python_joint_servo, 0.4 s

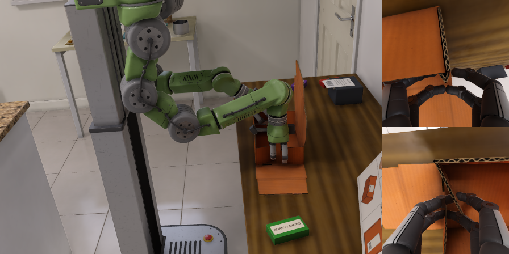R joints -14 -18 47 76 133 131 60, 435 -104 19, 1 1 -100, 5 100 1, 0, tips 17 13 136, 18 27 144, -18 6 136, -18 -7 137. L joints -20 -41 28 111 147 59 86, 453 121 67, 77 -4 -64, 17 97 14, 23, tips 19 17 130, 18 -21 130, -18 -6 131, -18 8 131. Torso joints 731. Base. Camera 295 -1319 849, -10 87 -49, 99 6 -11
right.servo_j([-0.251, -0.316, 0.823, 1.320, 2.318, 2.285, 1.043])
right.gripper.move(0.000)
right.move_thumb(0.017, 0.013, 0.136)
right.move_index(0.018, 0.027, 0.144)
right.move_middle(-0.018, 0.006, 0.136)
right.move_ring(-0.018, -0.007, 0.137)
left.servo_j([-0.350, -0.720, 0.491, 1.946, 2.567, 1.033, 1.493])
left.gripper.move(0.023)
left.move_thumb(0.019, 0.017, 0.130)
left.move_index(0.018, -0.021, 0.130)
left.move_middle(-0.018, -0.006, 0.131)
left.move_ring(-0.018, 0.008, 0.131)
torso.move(0.731)
base.move(0.000, 0.000, 0.000)

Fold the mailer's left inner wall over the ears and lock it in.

right.servo_j([-0.259, -0.305, 0.797, 1.304, 2.322, 2.264, 1.066])
right.move_thumb(0.018, 0.027, 0.123)
right.move_index(0.018, 0.000, 0.136)
right.move_middle(-0.018, -0.009, 0.129)
right.move_ring(-0.018, 0.009, 0.130)
left.servo_j([-0.348, -0.703, 0.467, 1.914, 2.574, 0.991, 1.516])
left.gripper.move(0.002)
left.move_thumb(0.019, 0.008, 0.125)
left.move_index(0.018, -0.007, 0.123)
left.move_middle(-0.018, 0.007, 0.122)
left.move_ring(-0.018, -0.004, 0.122)
torso.move(0.730)
